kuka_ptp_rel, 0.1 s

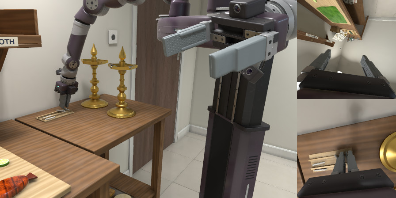R joints 29 92 3 64 -49 8 -111, 486 -450 39, 18 -22 -96, -77 -63 0, 13. L joints 84 23 47 120 -73 -75 -2, 294 428 376, 94 13 -31, -18 98 -13, 94. Torso joints 928. Base. Camera 447 713 403, -31 -91 -28, -95 30 5

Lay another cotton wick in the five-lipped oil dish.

R: PTP_REL {A1 -0.01, A2 1.02, A3 -0.79, A4 -0.43, A5 1.04, A6 0.15, A7 -1.04}
L: PTP_REL {A1 -0.10, A2 0.00, A3 0.00, A4 0.00, A5 0.10, A6 0.00, A7 0.00}
